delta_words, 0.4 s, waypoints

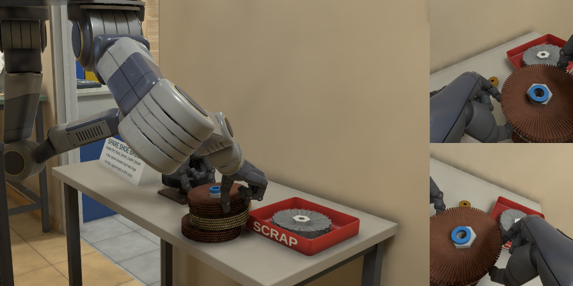R 56 379 1013, -12 95 28, 80 -7 59, 25, tips 13 19 124, 14 76 125, 6 43 74, -10 40 66, -21 39 59. L -26 385 1125, 28 92 -27, -80 7 -60, 25, tips 13 -19 124, 15 -75 125, 6 -44 73, -10 -40 65, -21 -39 59. Base. Camera 473, 0 23 97, 100 -2 0

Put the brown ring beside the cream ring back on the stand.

R left 25 up 25 away 15 tipleft 5 close 1t501500500i501499500m500500499r500500500l500500499 L left 15 up 30 away 5 tipnear 1 tipleft 5 close 2t502500500i501500500m500500499r501500499l500500499 B500500500
